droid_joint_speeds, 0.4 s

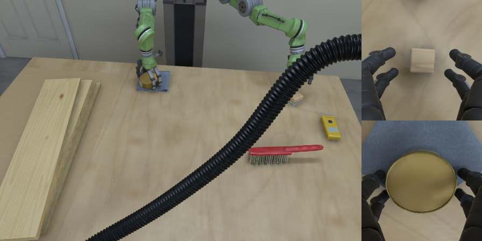R joints -9 16 61 21 138 122 100, 604 -111 893, 0 0 -100, 68 74 0, 109, tips 18 -63 146, 18 62 146, -18 63 146, -18 -62 146. L joints 35 42 36 23 25 -91 120, 649 600 960, 32 25 -91, 62 -79 0, 81, tips 18 49 147, 18 -48 147, -18 -47 147, -18 47 147. Torso joints 712. Camera 1725 173 1784, -69 -8 -72, -11 99 0

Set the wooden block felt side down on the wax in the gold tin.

[0.00, 0.01, 0.03, -0.01, -0.02, 0.04, -0.03, 0.14, 0.000, 0.000, 0.000, 0.000, 0.000, 0.000, 0.000, 0.000, 0.000, 0.000, 0.000, 0.000, 0.00, 0.00, -0.04, 0.00, -0.01, 0.04, -0.03, 0.33, 0.000, 0.000, 0.000, 0.000, 0.000, 0.000, 0.000, 0.000, 0.000, 0.000, 0.000, 0.000, 0.000]
